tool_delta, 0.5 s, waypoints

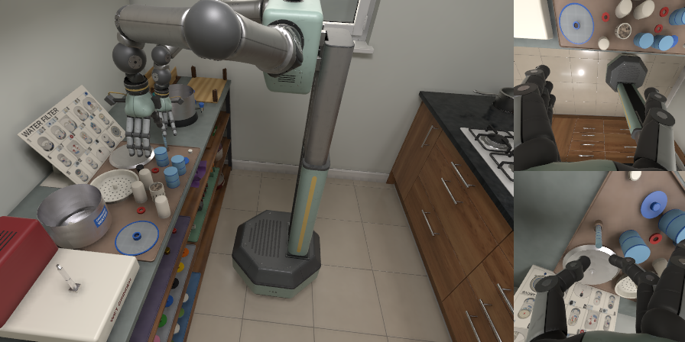R -411 735 1143, -15 98 -10, 55 0 -84, 25, tips 0 -22 145, 23 101 131, 0 21 146, -23 102 129. L -302 502 719, 0 100 0, 12 0 99, 126, tips 0 76 145, 23 -74 147, 0 -74 147, -23 -74 147. Base. Camera 1723, 2 66 75, 100 -3 0

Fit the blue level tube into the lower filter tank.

R508500545500500500501t500500500i500501499m500500500r500500500 L500500500500500500500 B500500500
